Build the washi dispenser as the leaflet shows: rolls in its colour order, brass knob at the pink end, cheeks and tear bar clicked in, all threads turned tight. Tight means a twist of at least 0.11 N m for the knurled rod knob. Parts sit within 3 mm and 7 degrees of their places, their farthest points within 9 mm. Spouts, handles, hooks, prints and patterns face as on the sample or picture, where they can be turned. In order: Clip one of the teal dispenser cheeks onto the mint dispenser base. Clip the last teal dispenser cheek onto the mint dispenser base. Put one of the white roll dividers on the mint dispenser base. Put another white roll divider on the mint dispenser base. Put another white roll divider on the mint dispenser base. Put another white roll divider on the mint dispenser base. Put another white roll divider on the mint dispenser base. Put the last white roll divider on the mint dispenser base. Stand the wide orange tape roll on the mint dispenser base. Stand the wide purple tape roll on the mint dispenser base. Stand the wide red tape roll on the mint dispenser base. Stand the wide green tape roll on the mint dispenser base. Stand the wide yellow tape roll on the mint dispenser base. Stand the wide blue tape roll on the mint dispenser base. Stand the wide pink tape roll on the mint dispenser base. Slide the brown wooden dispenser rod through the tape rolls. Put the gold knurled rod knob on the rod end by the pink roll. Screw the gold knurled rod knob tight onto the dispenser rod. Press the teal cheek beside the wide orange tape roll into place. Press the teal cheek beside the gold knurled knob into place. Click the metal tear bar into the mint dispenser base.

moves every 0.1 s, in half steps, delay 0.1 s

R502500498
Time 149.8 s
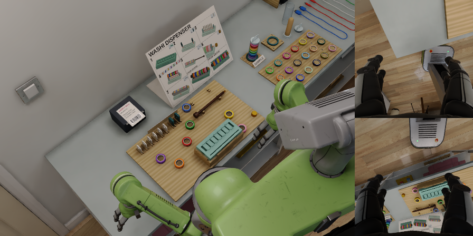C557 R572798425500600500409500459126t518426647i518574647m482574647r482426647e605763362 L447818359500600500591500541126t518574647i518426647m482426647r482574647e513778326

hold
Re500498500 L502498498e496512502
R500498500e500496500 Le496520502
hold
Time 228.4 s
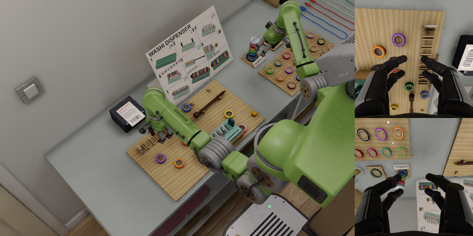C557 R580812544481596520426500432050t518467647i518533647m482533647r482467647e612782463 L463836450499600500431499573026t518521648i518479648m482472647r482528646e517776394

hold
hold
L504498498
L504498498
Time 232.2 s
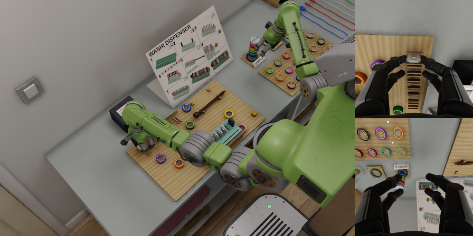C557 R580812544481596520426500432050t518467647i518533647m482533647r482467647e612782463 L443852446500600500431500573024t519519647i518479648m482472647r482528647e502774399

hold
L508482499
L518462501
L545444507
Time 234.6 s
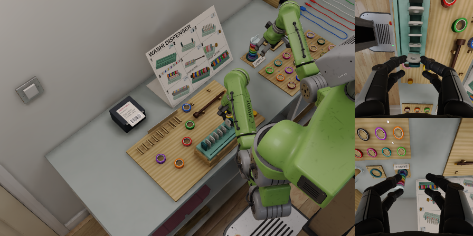C557 R580812544481596520426500432050t518467647i518533647m482533647r482467647e612782463 L537831464500600500431500573024t519519647i518479648m482472647r482528647e547782389

L500522498
L500512496
hold
L500500496
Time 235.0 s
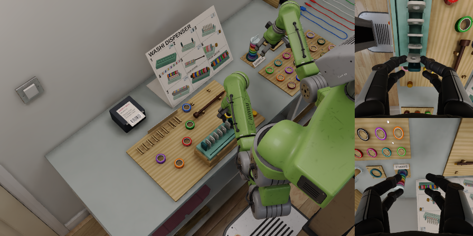C557 R580812544481596520426500432050t518467647i518533647m482533647r482467647e612782463 L537835464500600500431500573024t519519647i518479648m482472647r482528647e547784388

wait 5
L498500496
hold
hold
hold
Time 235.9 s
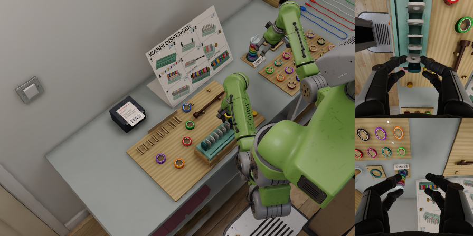C557 R580812544481596520426500432050t518467647i518533647m482533647r482467647e612782463 L537835464500600500431500573024t519519647i518479648m482472647r482528647e547785388

L498498500498500496500
L498498502495500492500
L498504502
L498512500
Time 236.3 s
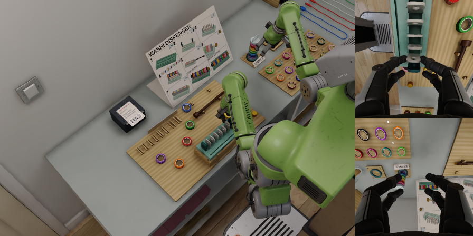C557 R580812544481596520426500432050t518467647i518533647m482533647r482467647e612782463 L537835464502600498431503573024t519519647i518479648m482472647r482528647e546784390

L500516496
L500512496
hold
L500502498
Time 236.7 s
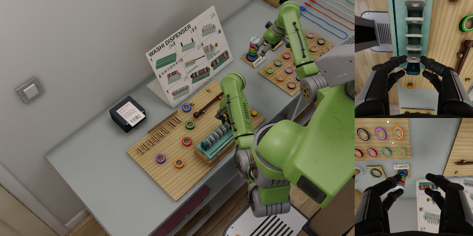C557 R580812544481596520426500432050t518467647i518533647m482533647r482467647e612782463 L537838464503600497431504573024t519519647i518479648m482472647r482528647e546785390

hold
hold
Lt500511500i500492500
Lt500521499i500486500
